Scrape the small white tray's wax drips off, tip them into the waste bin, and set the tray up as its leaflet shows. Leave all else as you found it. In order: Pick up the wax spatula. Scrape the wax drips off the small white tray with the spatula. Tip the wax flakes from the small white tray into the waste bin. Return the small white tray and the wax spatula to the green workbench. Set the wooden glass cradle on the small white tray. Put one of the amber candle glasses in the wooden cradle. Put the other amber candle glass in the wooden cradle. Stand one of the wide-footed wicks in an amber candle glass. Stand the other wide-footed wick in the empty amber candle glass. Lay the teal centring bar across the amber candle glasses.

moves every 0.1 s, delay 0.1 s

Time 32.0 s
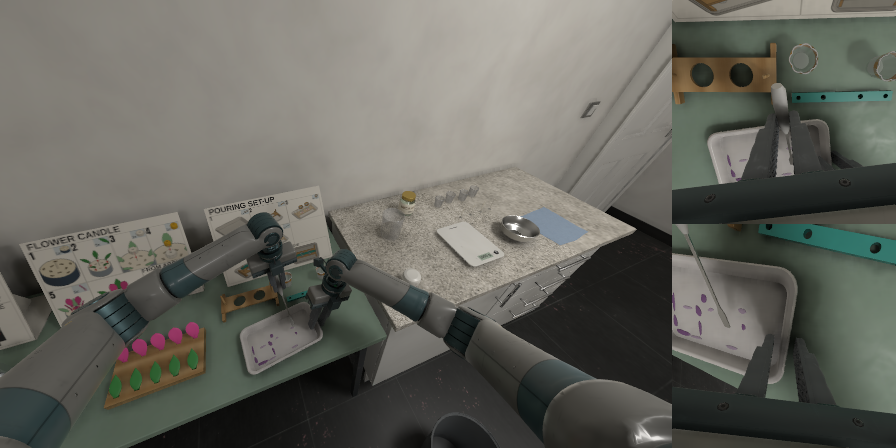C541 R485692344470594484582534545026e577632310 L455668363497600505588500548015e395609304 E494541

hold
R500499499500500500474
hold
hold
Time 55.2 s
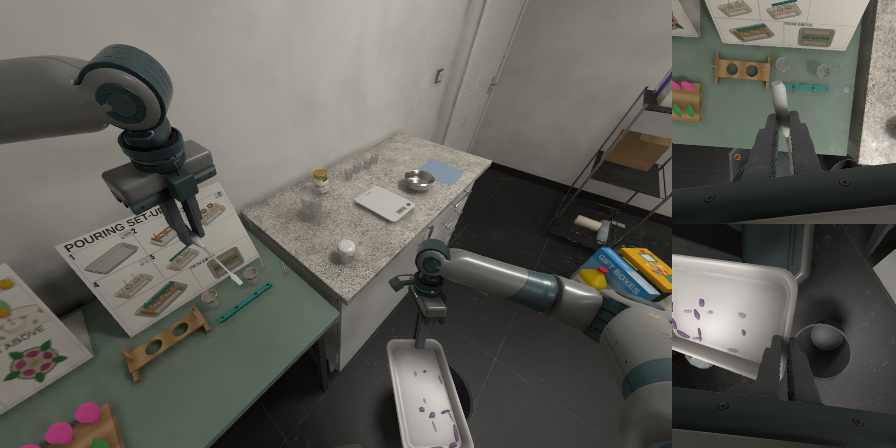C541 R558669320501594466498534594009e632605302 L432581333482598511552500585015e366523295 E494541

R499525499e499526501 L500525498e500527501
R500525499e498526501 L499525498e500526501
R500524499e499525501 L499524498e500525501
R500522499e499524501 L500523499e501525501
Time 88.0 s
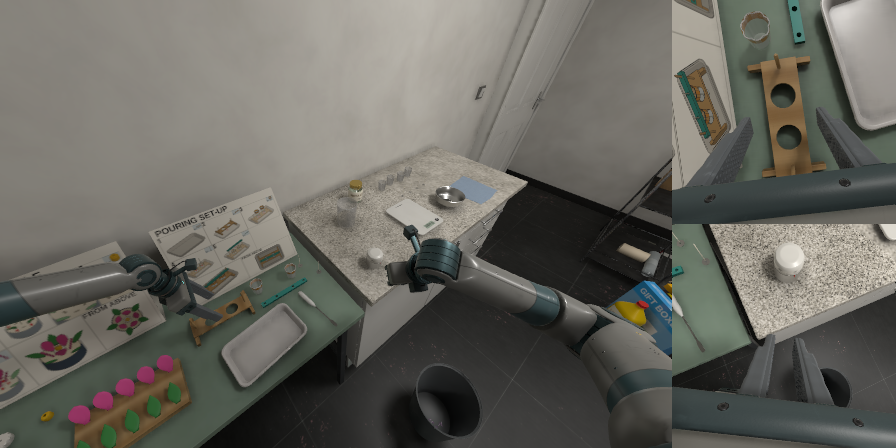C541 R546648356494589545599501513024e627613300 L405680352528594521560500420083e349574274 E494541

L506534501
L505529501
L504520501
L503512500e506505508
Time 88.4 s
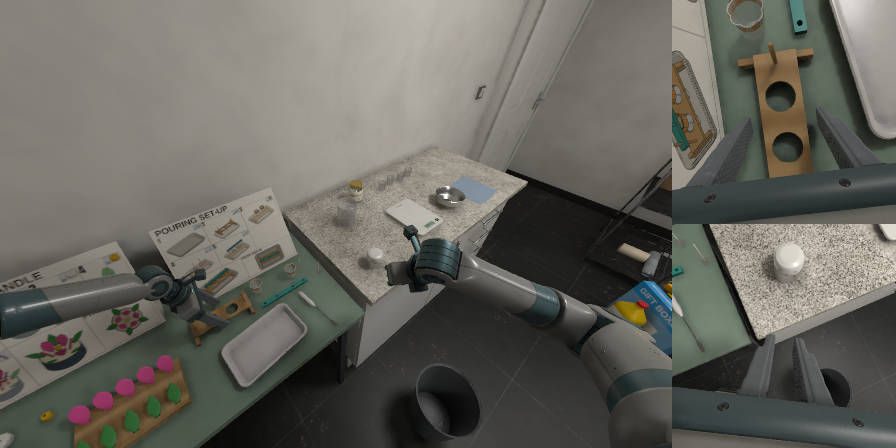C541 R546648356494589545599501513024e627613299 L406691352528594520560500420083e352580277 E494541

hold
hold
hold
hold
L500499499500500500460
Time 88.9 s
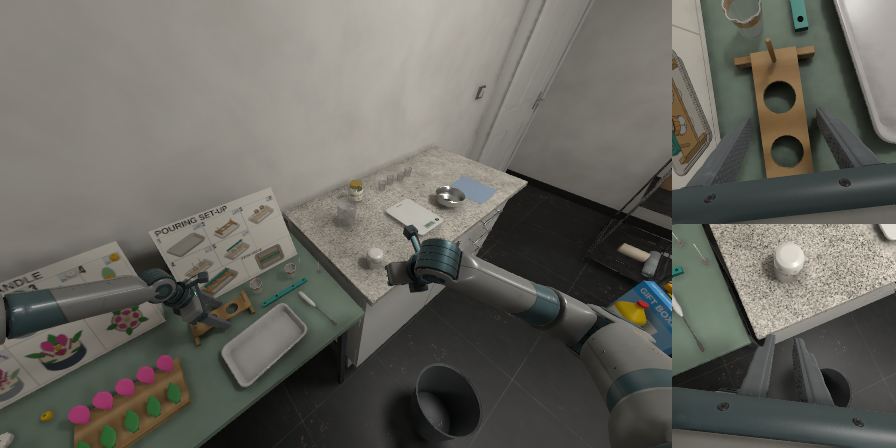C541 R546648356494589545599501513024e627613300 L407693352528594521560500420083e353580278 E494541

L500499499500500500460
L500499499500500500460
L501499499500500500490
L501499499500500500490
L501499499500500500490
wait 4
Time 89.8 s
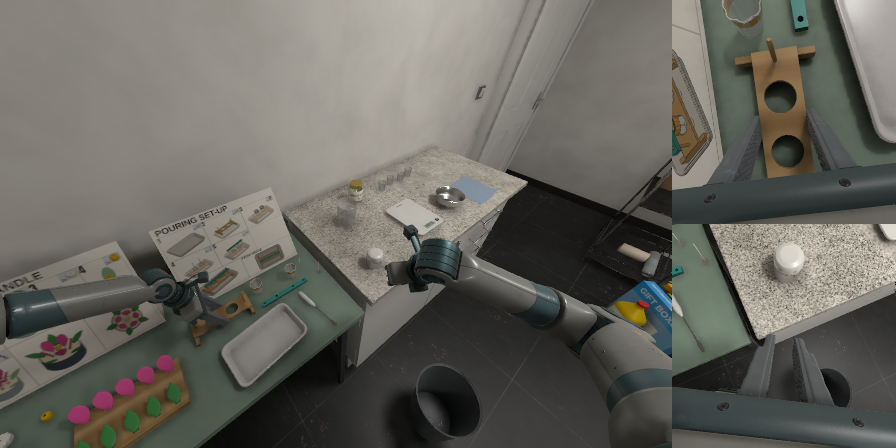C541 R546648356494589545599501513024e627613300 L407693352528594521560500420057e353580278 E494541

hold
hold
L502499499
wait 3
L501487499
L503475497
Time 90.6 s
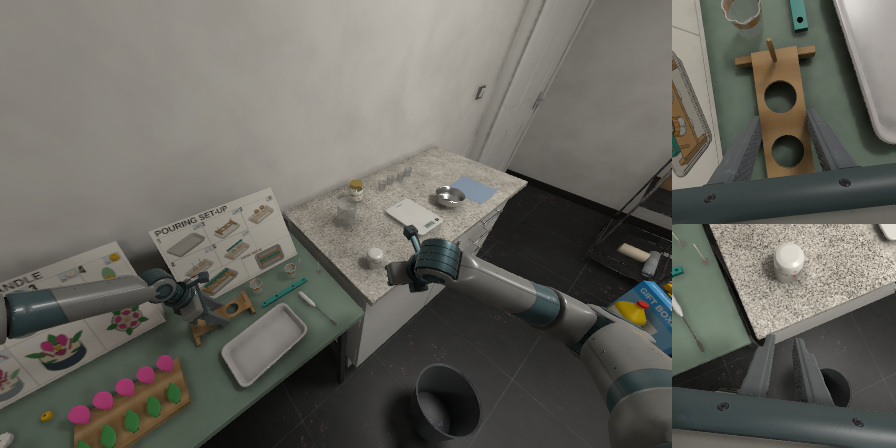C541 R546648356494589545599501513024e627613300 L407692352528594520560500420057e352580278 E494541

L513464490500498500500
L526463478500496500500
L539466469500495500500
L546473462500495500500
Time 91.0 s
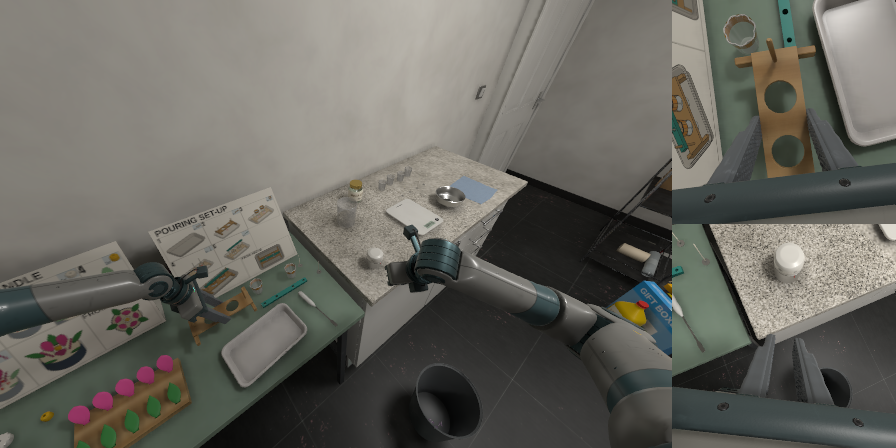C541 R546648356494589545599501513024e627613300 L414680346526594522563500423057e349575274 E494541

L550478460500495500500
L551483459499495500500
L552490458499494499500
L549497461500494499500e511518511
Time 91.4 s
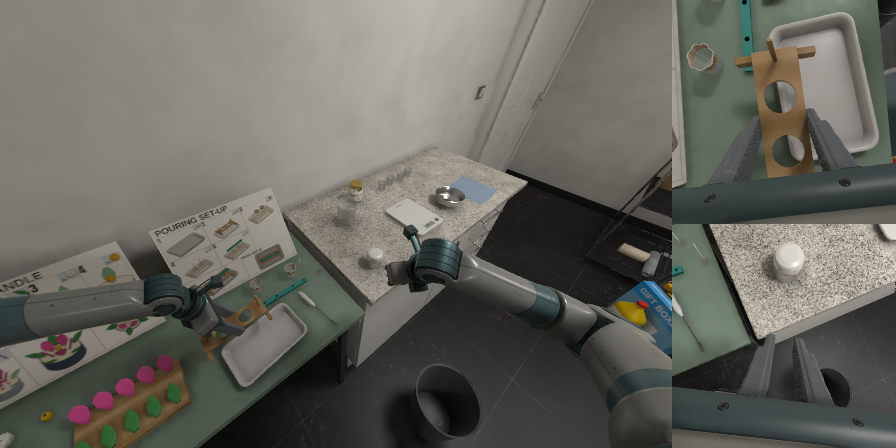C541 R546648356494589545599501513024e627613300 L432673333524594523568500427057e350577274 E494541

L535510471
L519519483500498500500
L507518493
hold
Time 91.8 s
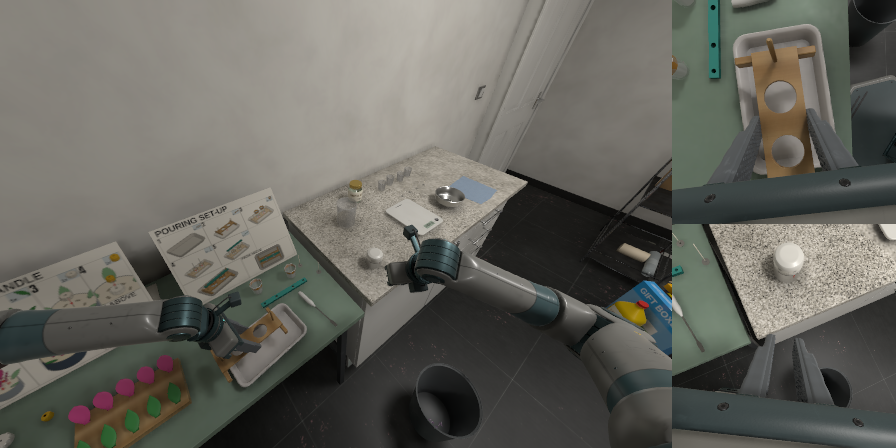C541 R546648356493589545599501513024e627613300 L441679325524594524571500430057e353584277 E494541

hold
hold
hold
L503502502
L506505505
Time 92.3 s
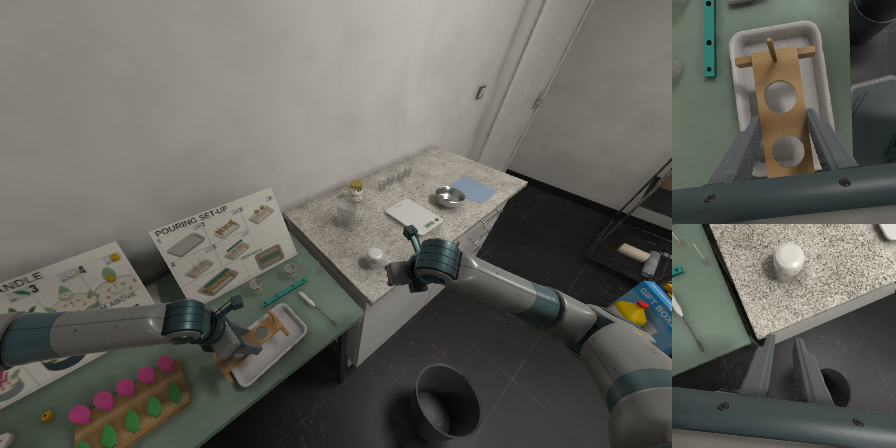C541 R546648356494589545599501513024e627613300 L442679325524594524571500430057e353585277 E494541

L511509510
L515512513
L515515514
L513517512
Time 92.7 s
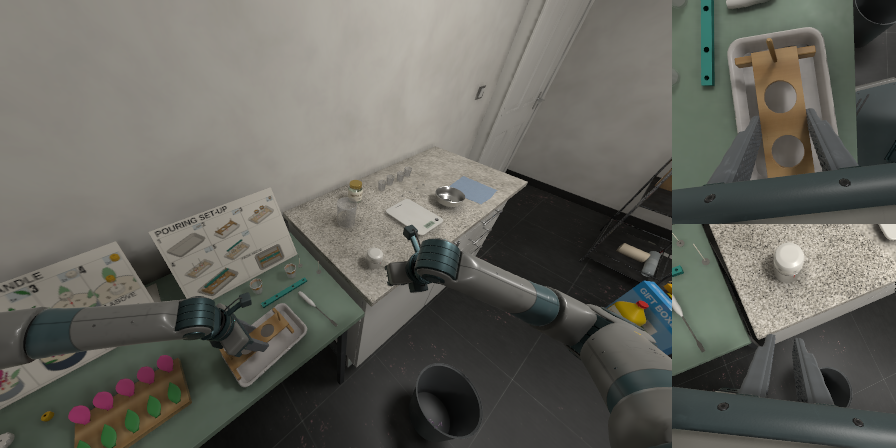C541 R546648356494589545599501513024e627613300 L446684330524594524571500430057e358589282 E494541

L508519507
L504519502
L501515499
L500509499
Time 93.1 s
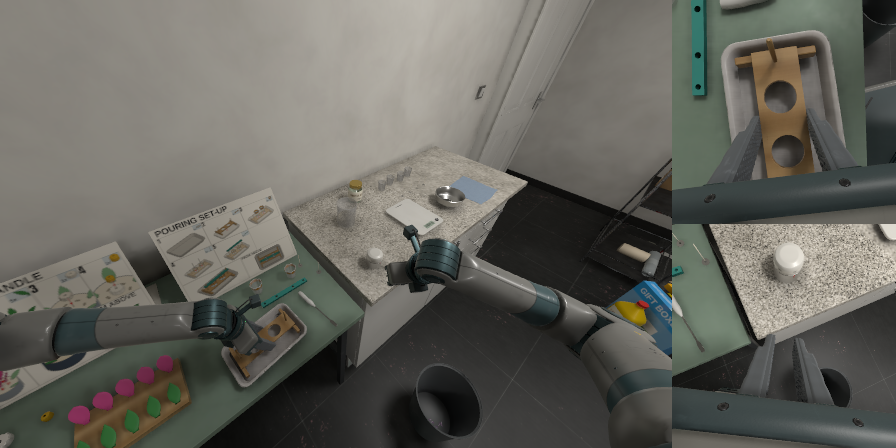C541 R546648356494589545599501513024e627613300 L448691332524594524571500430057e361593283 E494541

hold
L500501499500500500513
hold
hold
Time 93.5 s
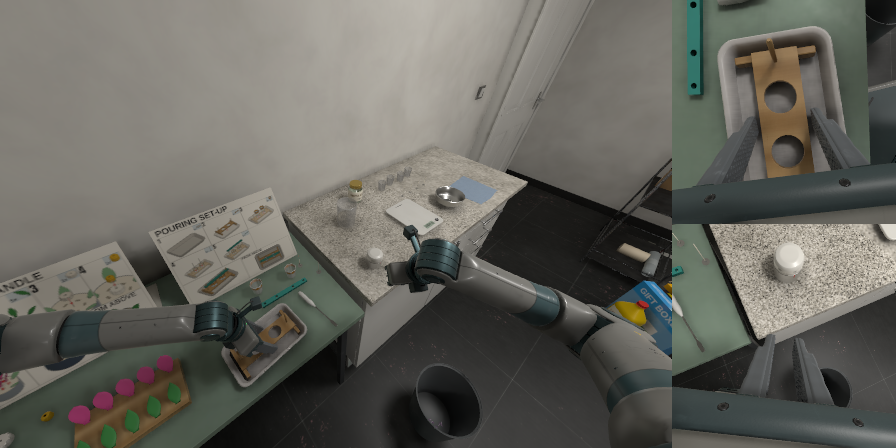C541 R546648356494589545599501513024e627613300 L448692332524594524571500430070e361594283 E494541

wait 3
L500488499
L500476500500499500500e495486503
L498464506500495500500e494480505
L495460513500490500500e495481505
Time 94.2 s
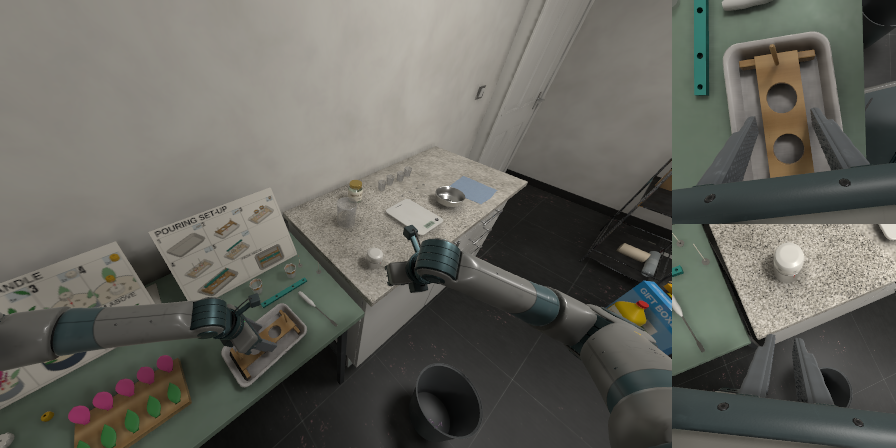C541 R546648356494589545599501513024e627613300 L448685332523594525572500431070e360590284 E494541

L491463523500484500500e498485506
L487470530500480500500e501488508
L486475535500478500500
L485478538500478500500
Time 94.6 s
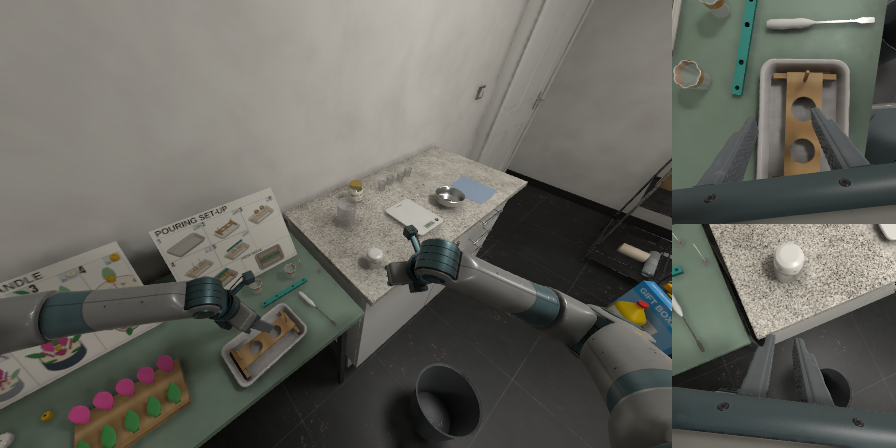C541 R546648356494589545599501513024e627613300 L444674342518594529586500449070e359585286 E494541

L485479538500478500500
L485480538500478500500
L485481538501478500500
L484482538501478500500e511493516
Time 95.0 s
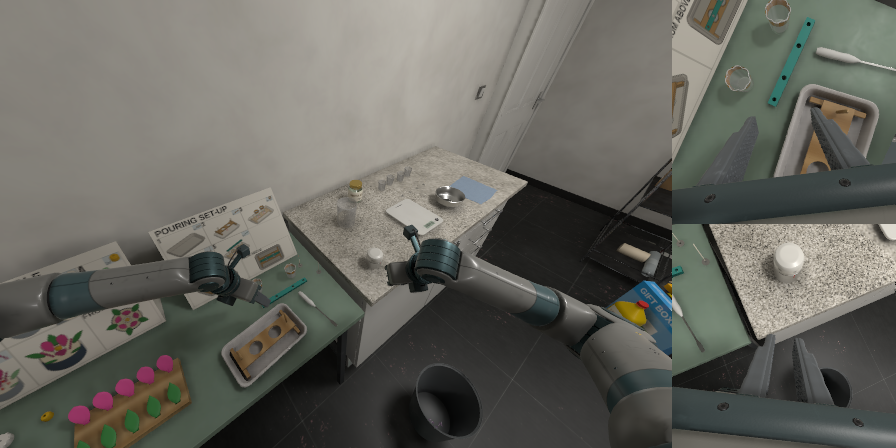C541 R546648356494589545599501513024e627613300 L439668354510594532596500471070e361583289 E494541

L483483539501478500500
L484485540500478500500
L484493538500478501500
L486502535500479501500
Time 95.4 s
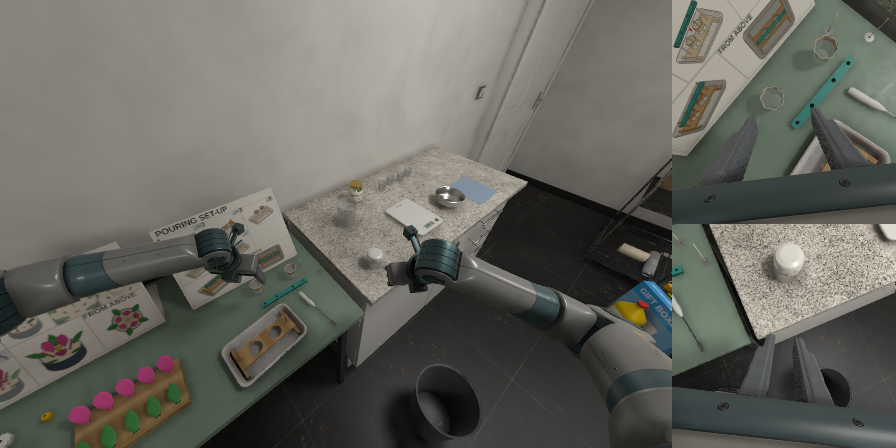C541 R546648356494589545599501513024e627613299 L432662370500594534600500501070e366582296 E494541

L490514523501485501500
L494522510501492500500
L498518501
hold
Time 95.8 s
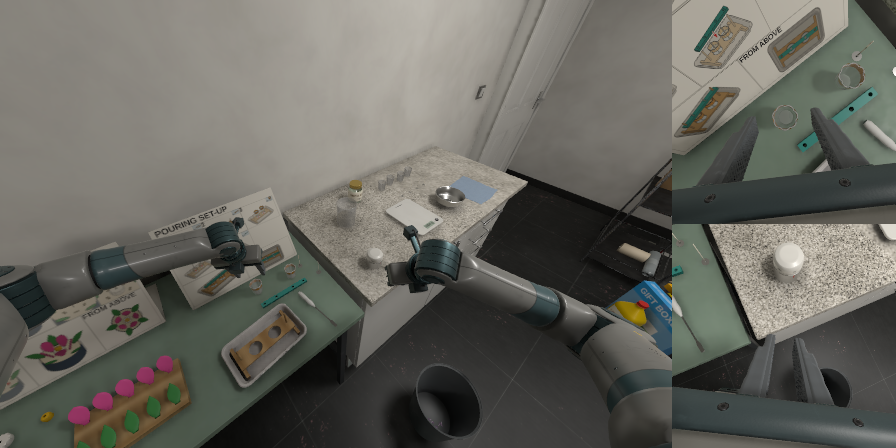C541 R546648356494589545599501513024e627613299 L429669376495594533599500515070e370586298 E494541

hold
hold
hold
L500507500
L500516501e506505504
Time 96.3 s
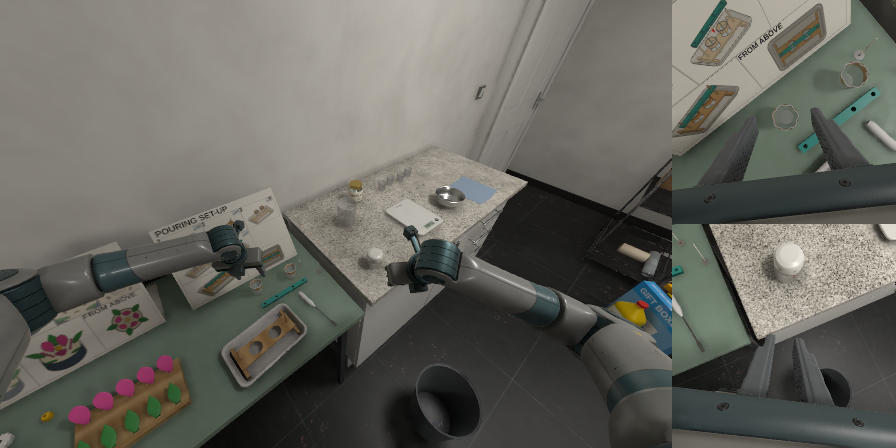C541 R546648356494589545599501513024e627613299 L429669376495594534599500515070e370586298 E494541

L500528502
L499534503500501501500
L500535503
L500529503
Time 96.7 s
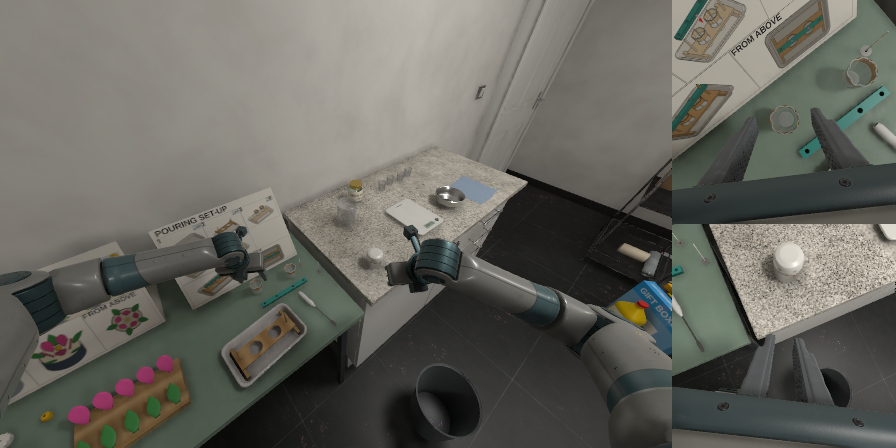C541 R546648356494589545599501513024e627613299 L429677377495594534599500515070e373589299 E494541

L499521502500500500500
L500512501
L500505500
hold
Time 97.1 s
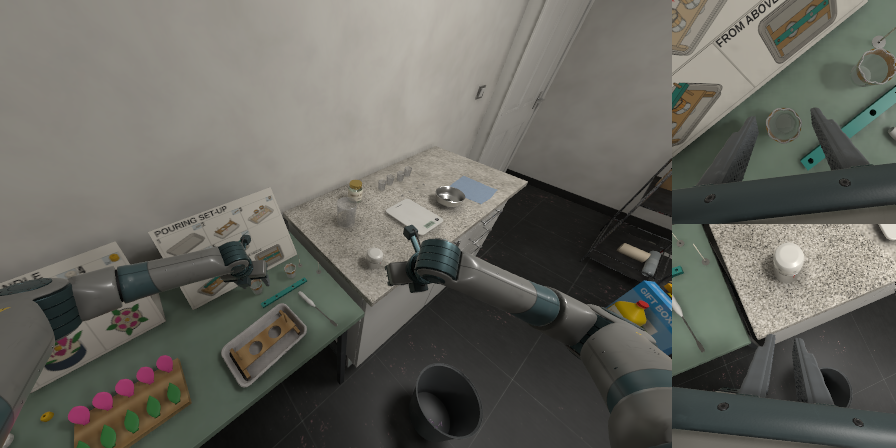C541 R546648356493589545599501513024e627613299 L429687379495594533599500514070e376594299 E494541

hold
L500499499500500500460
L500499499500500500460
L500499499500500500460
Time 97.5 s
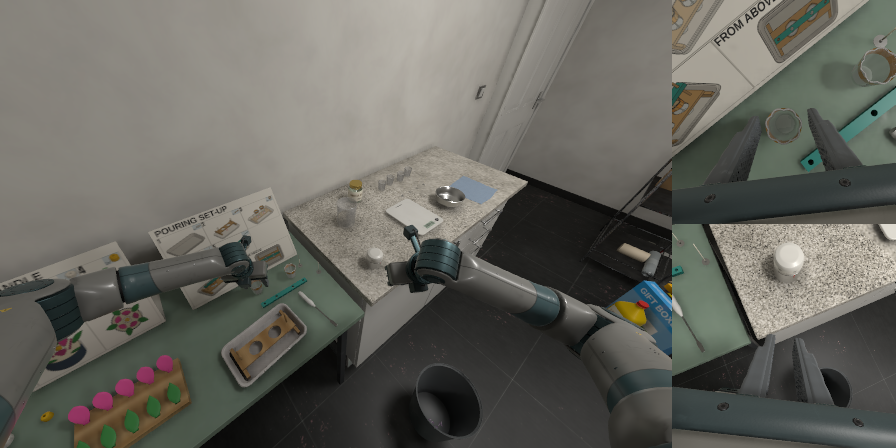C541 R546648356493589545599501513024e627613299 L429687379495594533599500514039e376594299 E494541

L500499499500500500490
L500499499500500500490
L500499499500500500490
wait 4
L500488499
L500476499501501500500
L501462498501506500500
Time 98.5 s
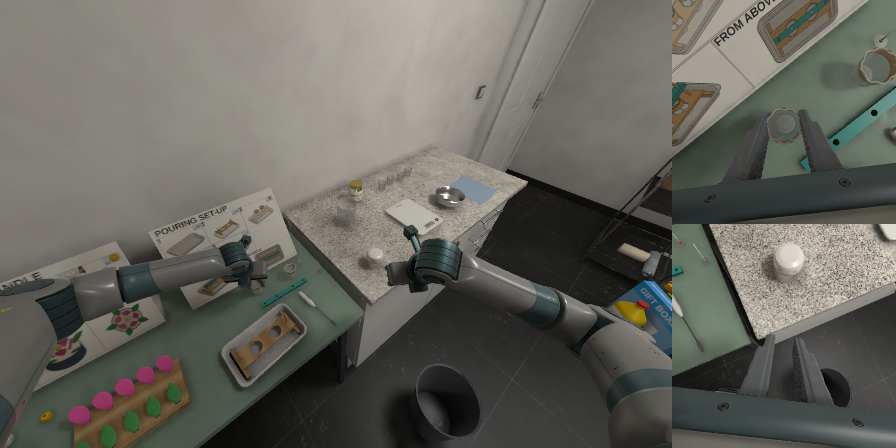C541 R546648356494589545599501513024e627613299 L429686379495594533599500514039e376594299 E494541

L503455495500512500500e486473500
L506452490500517500500e484469499
L510455484499519500500
L515463475499521500500
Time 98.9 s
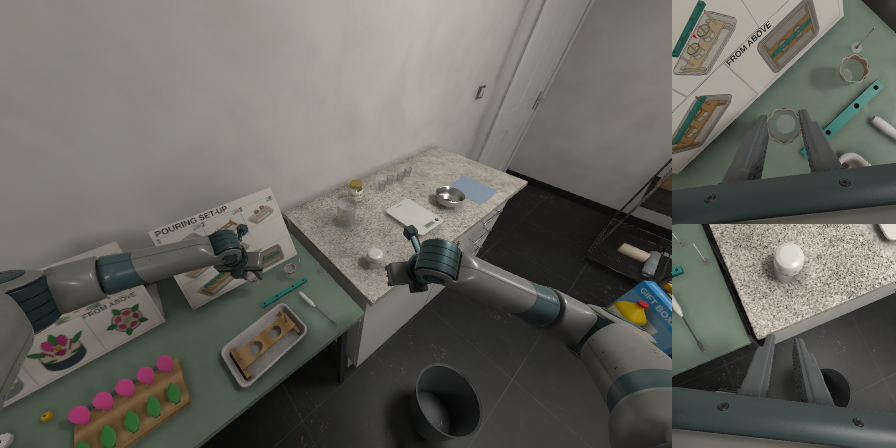C541 R546648356493589545599501513024e627613299 L430672378499594535600500502039e370585299 E494541

L520472467499521500500
L522484461500521500500
L525495457500521500500
L525503457500521500500
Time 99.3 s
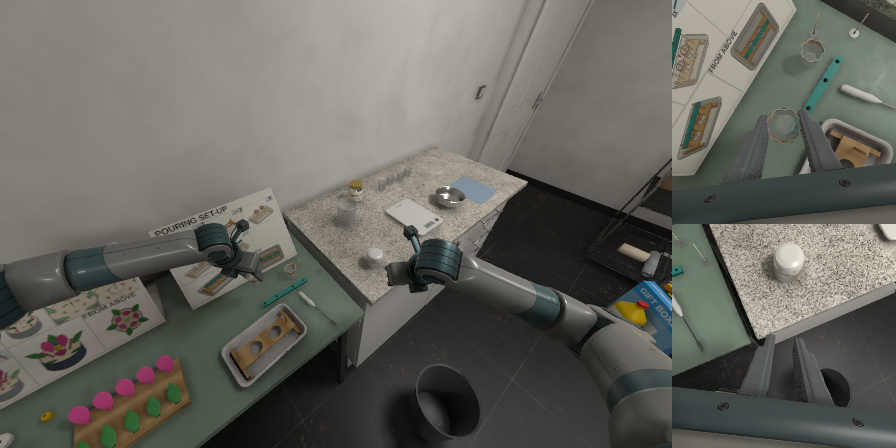C541 R546648356493589545599501513024e627613299 L437661366508594533596501473039e364579294 E494541

L526508457499521500500e496504494
L525511457499521500500e497504495
L525513457499521500500e498505496
L524516458500521500500e499508496
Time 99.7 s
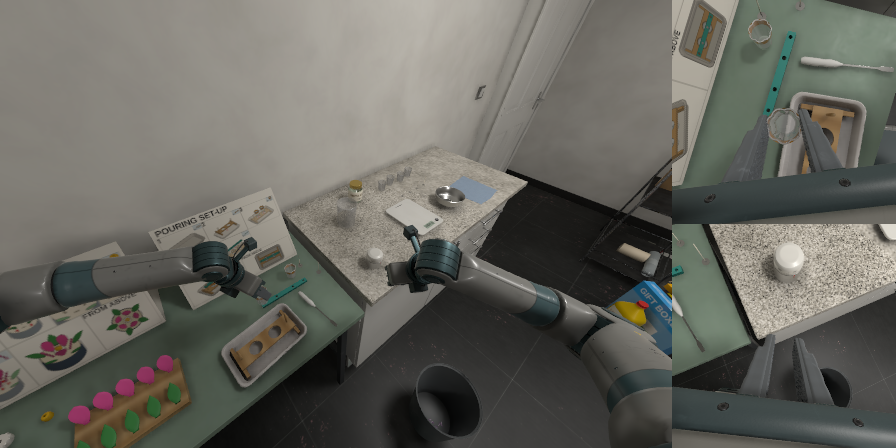C541 R546648356494589545599501513024e627613299 L445663353515594530588501452039e362581292 E494541

L522519461500520500500
L516523471500516500500
L509524483499510500500
L503518493
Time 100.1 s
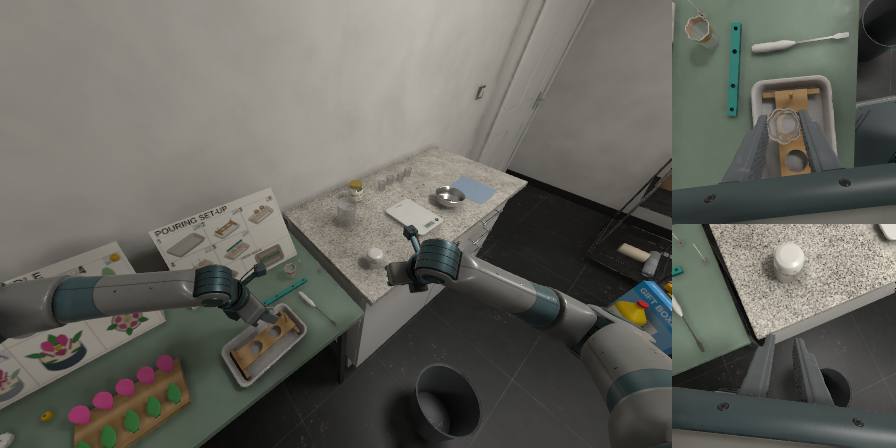C541 R546648356494589545599501513024e627613300 L453670339522594526574501432039e363584291 E494541

hold
hold
hold
hold
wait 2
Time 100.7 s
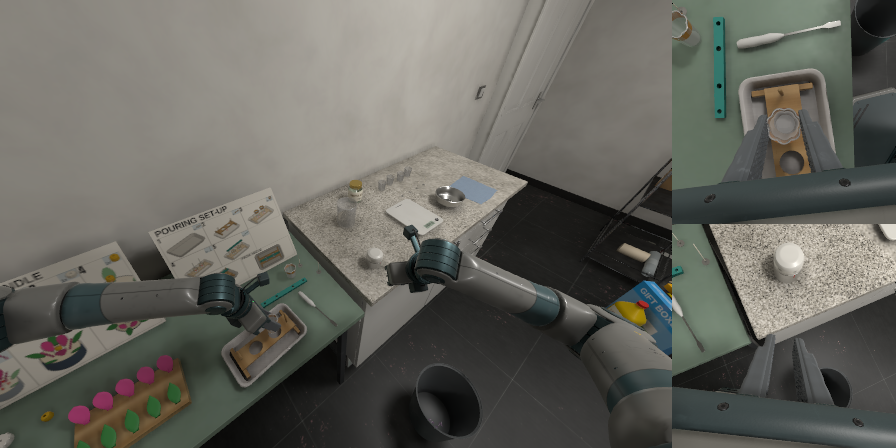C541 R546648356494589545599501513024e627613300 L454675338523594524571501430039e363586291 E494541

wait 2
L500503500
L500509500
L500516500
L500521500
L501521499
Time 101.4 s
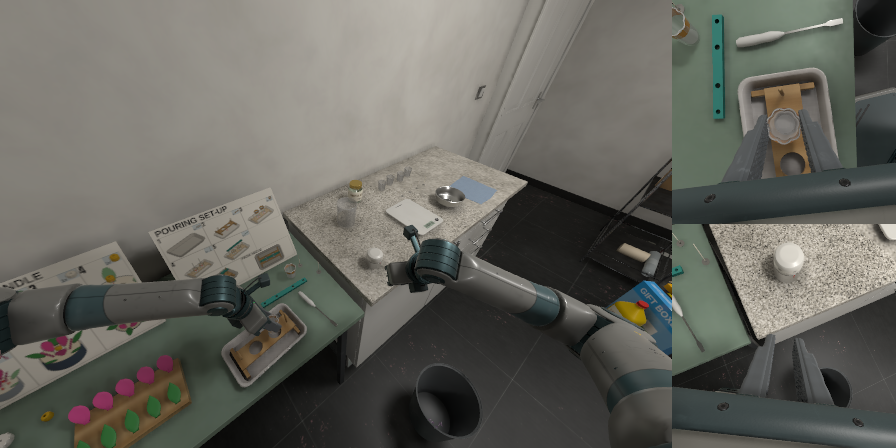C541 R546648356494589545599501513024e627613300 L454679338523594524571501430039e364589290 E494541

L501519499
L501513498
L500508498501500500500
L500503499
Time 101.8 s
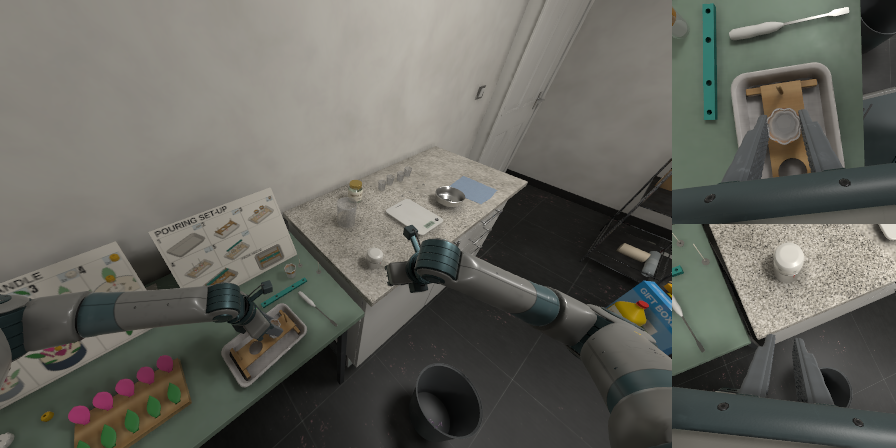C541 R546648356494589545599501513024e627613299 L454685338523594524571501430039e366592290 E494541

L500501499500500500513
hold
L500499499
hold
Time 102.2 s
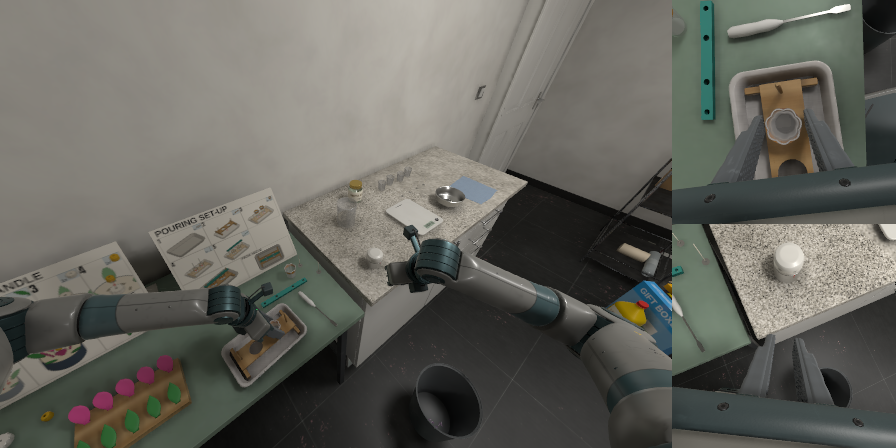C541 R546648356494589545599501513024e627613300 L454686338523594524571501430052e366593290 E494541

hold
hold
L500488499
L500476499501499500500e496486503
L500460502501494499500e495480505
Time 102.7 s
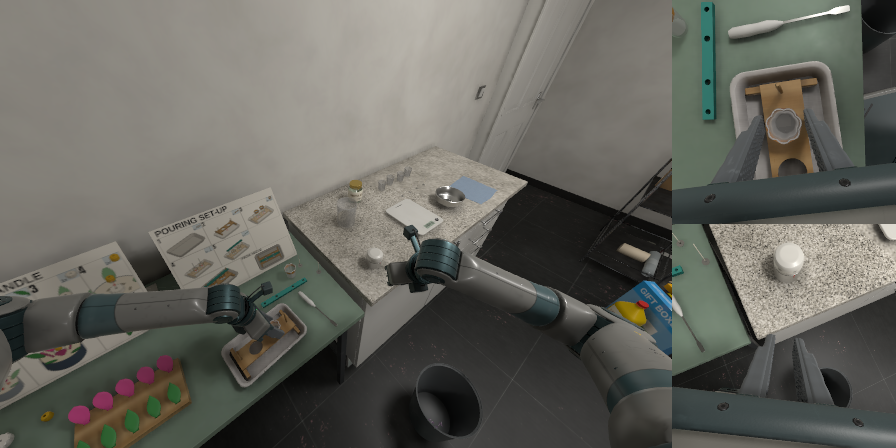C541 R546648356494589545599501513024e627613299 L454682338523594525571501430052e365591290 E494541

L500452506500488500500
L501450516500482500500
R500499499 L501454527500480500500
L503464538500479499500
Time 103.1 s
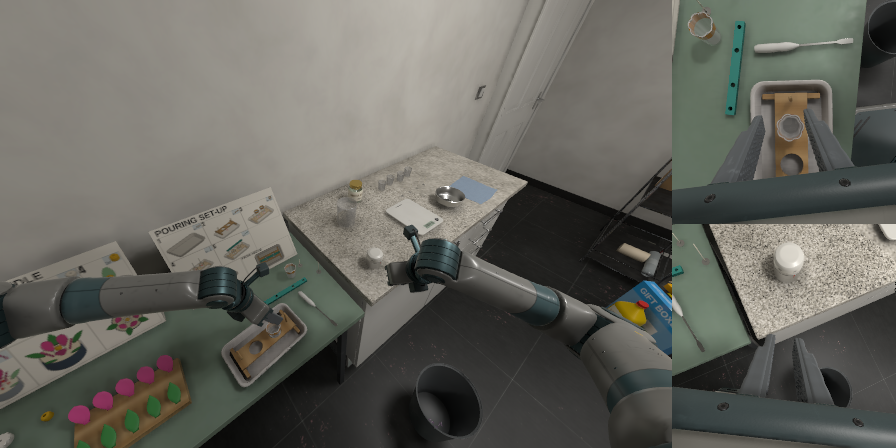C541 R546648356494589545599501513024e627613300 L454666344518594529583501444052e365584293 E494541

L504473546500479499516
L504484550500478500500e526495528
L504491552500478500500
L505496554500478500500
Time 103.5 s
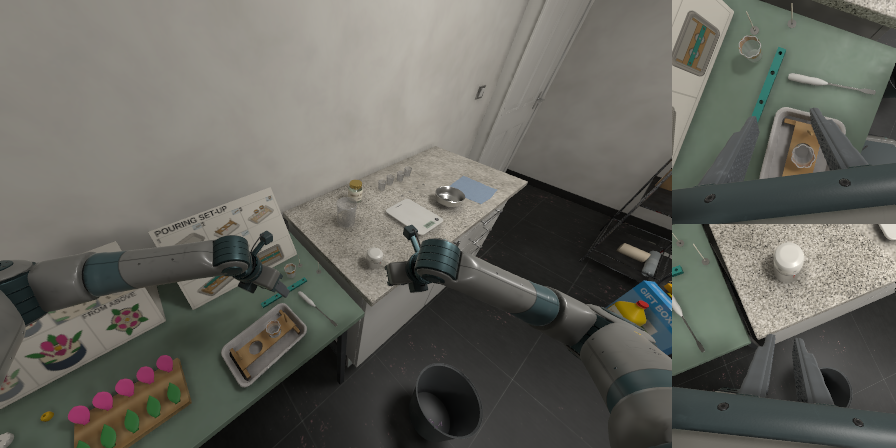C541 R546648356494589545599501513024e627613300 L455659361511594532595500468068e373582302 E494541

L504499554500479500500
L504501554501479500500
L504504553501479500500e539505525
L504509551501478500500e541505524
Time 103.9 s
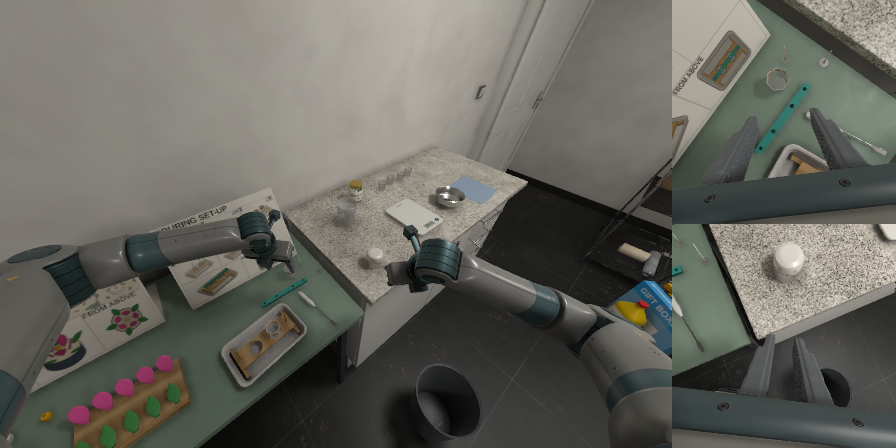C541 R546648356494589545599501513024e626613299 L457659380502594533600500494068e385584311 E494541

L504514547502479500500
L502520532502485500500
L501524515
L499519503
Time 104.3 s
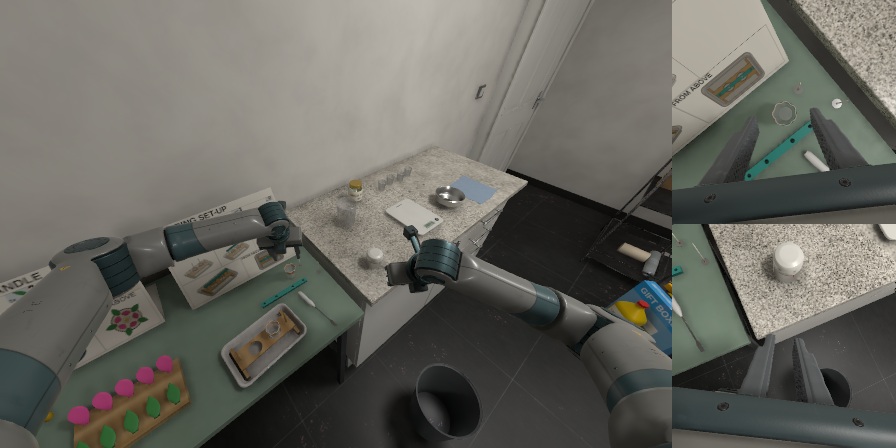C541 R545648356493589545599501513024e626613299 L458666393496594533599499514068e396587316 E494541

hold
hold
hold
hold
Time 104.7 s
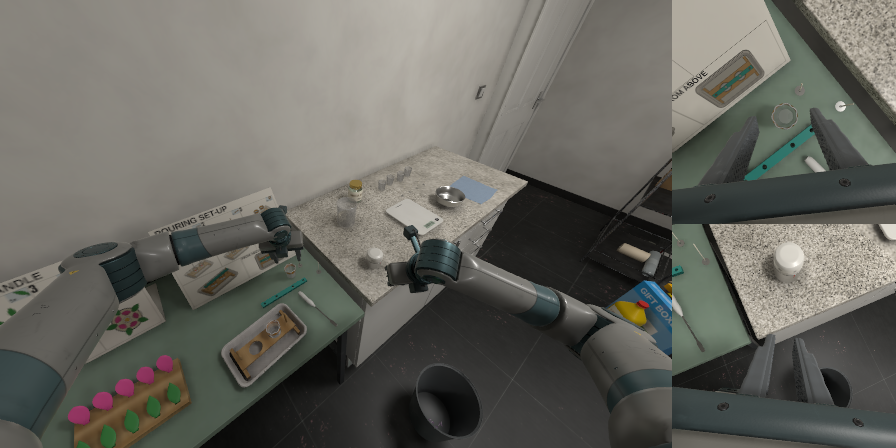C541 R546648356493589545599501513024e627613299 L458669394496594534599499514068e397589316 E494541

L500507500
L499516502
L499528503499500501500
L498535504
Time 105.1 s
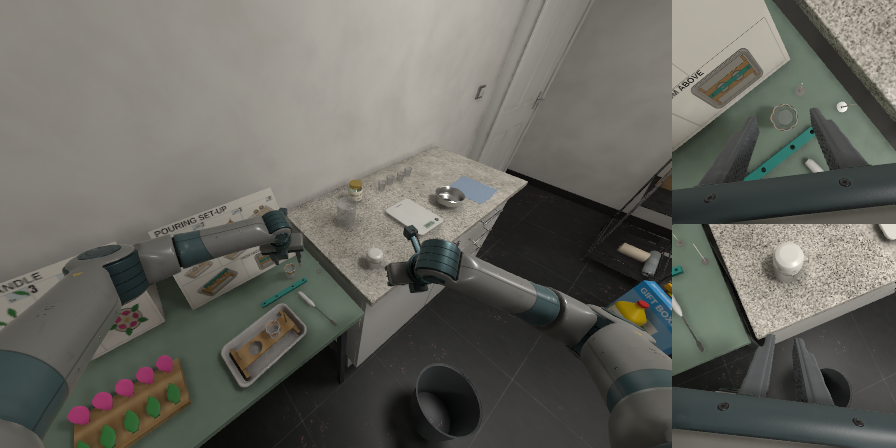C541 R545648356493589545599501513024e626613299 L457674394495594534599500514068e398592316 E494541

L498535504
L498530504e513514499
L499520503e510508500
L499512501
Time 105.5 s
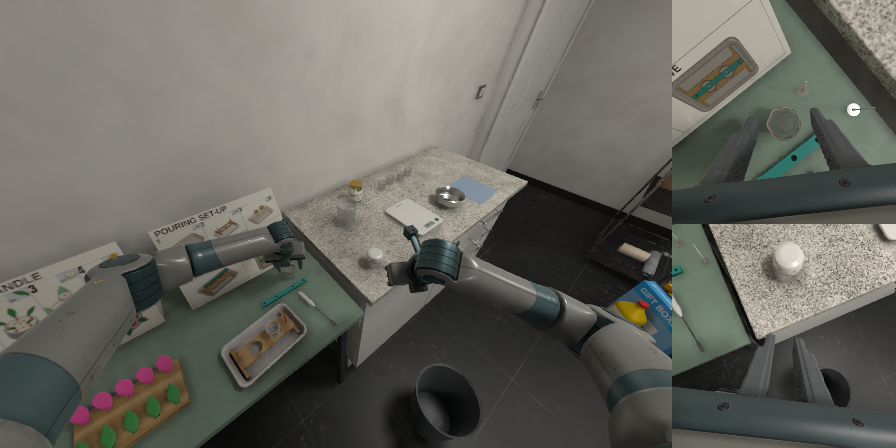C541 R545648356493589545599501513024e626613299 L457685396495594533599501514068e403597316 E494541

L500505499
L500501499
hold
L499499499500500500460
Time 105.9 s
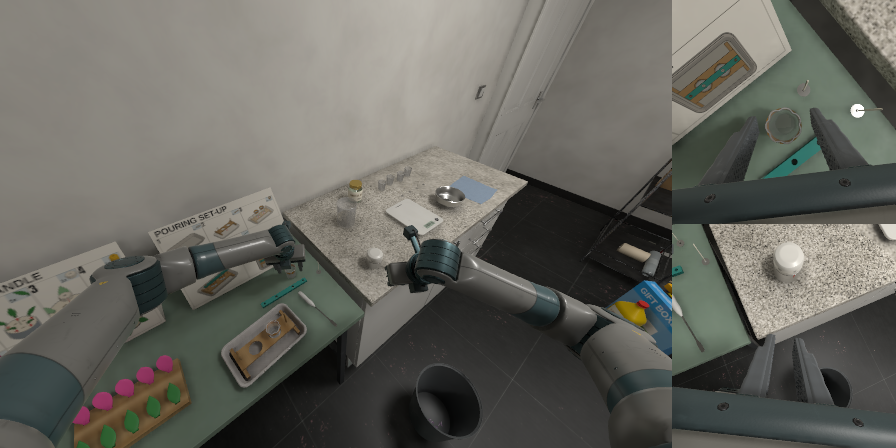C541 R545648356493589545599501513024e626613299 L457687396495594533599501514068e404597316 E494541

L499499499500500500460
L500499499500500500460
L500499499500500500490
L500499499500500500490
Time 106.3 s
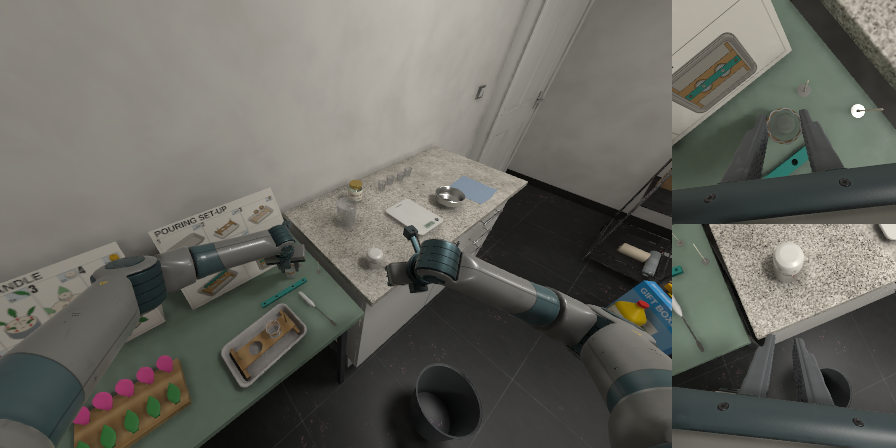C541 R545648356493589545599501513024e626613299 L457687397495594533599501514040e404597316 E494541

L499499499500500500490
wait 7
L499499498
hold
hold
hold
L500488499
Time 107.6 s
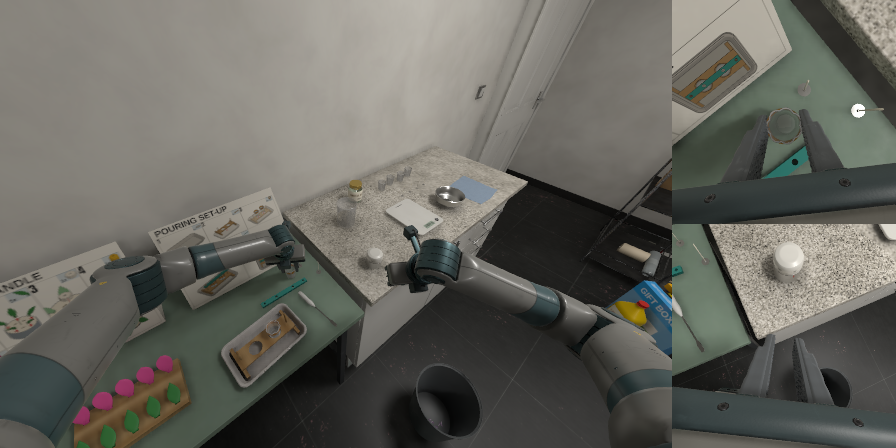C541 R545648356493589545599501513024e626613299 L457687396495594533599501514040e403597316 E494541

L499476496501501500500
L496465484501506500500
L492464468500512500500
L489468453499518500500e452481482
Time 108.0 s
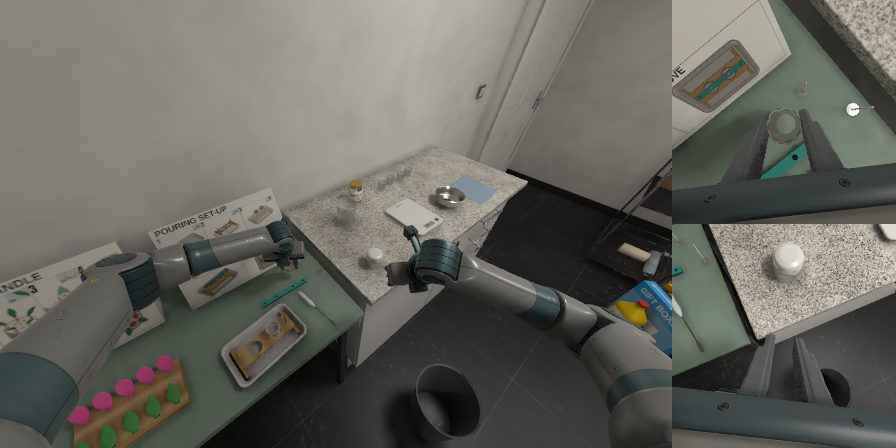C541 R545648356493589545599501513024e626613299 L456679393496594534599501510040e395593314 E494541

L487473445499520499500e449481477
L486478439499521499500e450483473
L486480438499521500500e453485471
L486482438499522500500e456485470
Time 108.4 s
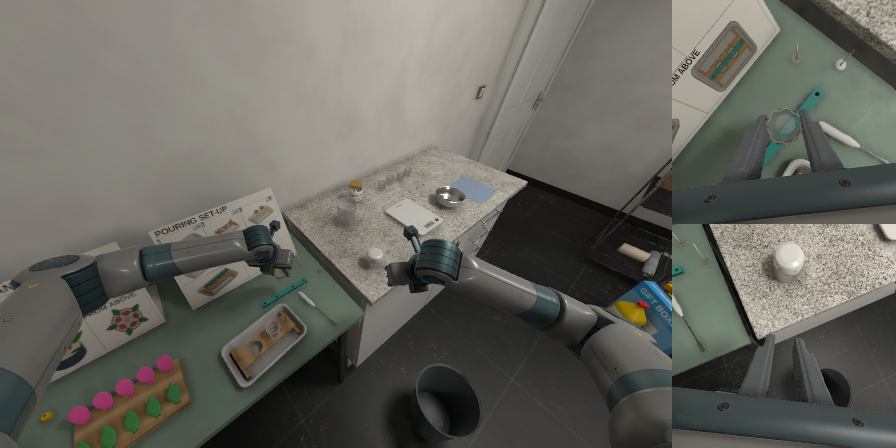C541 R546648356493589545599501513024e627613299 L453670377503594535599500490040e382588307 E494541

L487483438499522500500e458485468
L487484437499521500500e461485467
L486486436499521500500e463485465
L486491435499521500500e465487463
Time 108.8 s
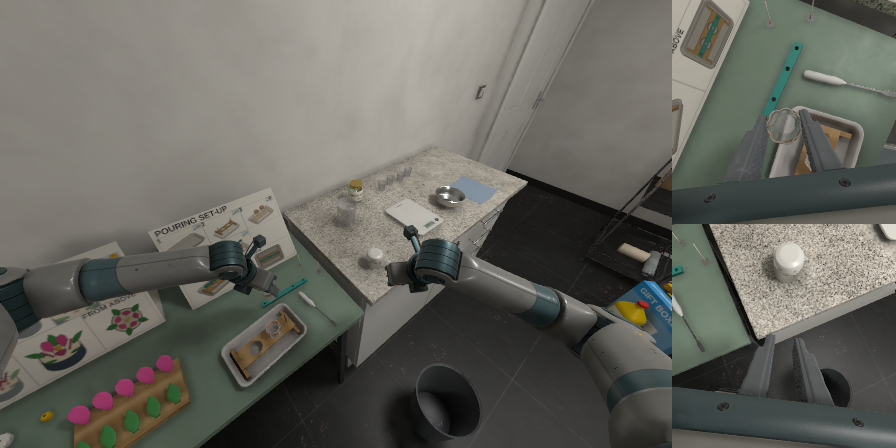C541 R546648356493589545599501513024e627613299 L448663353513594532592501461040e363582292 E494541

L486497436499522500500e468490462
L488513442499522500500e474497464
L490527451499521500500e481504469
L494534467500515500500e491510480
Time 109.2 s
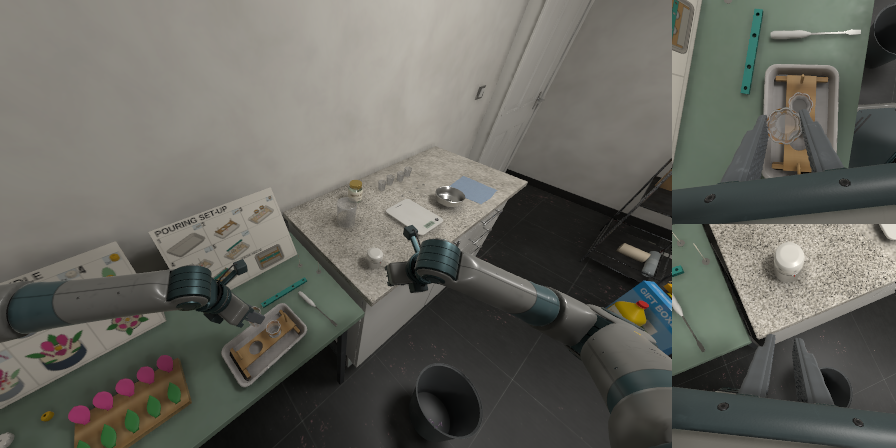C541 R546648356493589545599501513024e627613300 L444663334520594528581501441040e355579282 E494541

L497532483500509500500
L500521494500504500500
hold
hold
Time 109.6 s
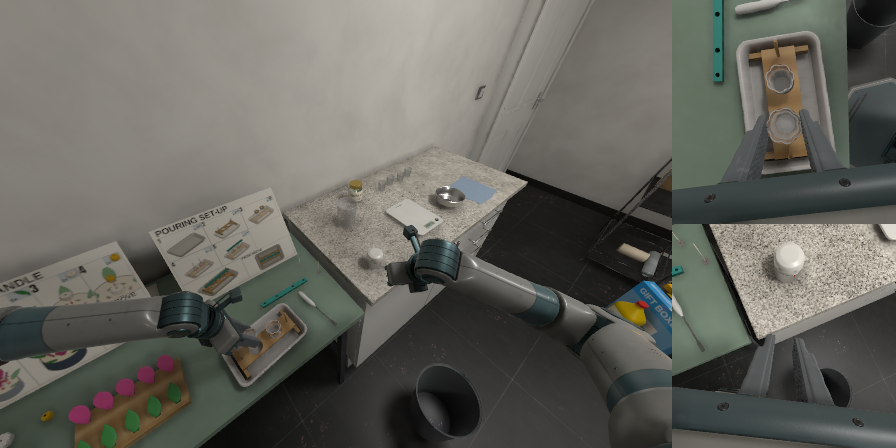C541 R546648356494589545599501513024e627613300 L442674326524594525571500430040e353583277 E494541

L500499499
hold
L500500499
L500503499
L501508500
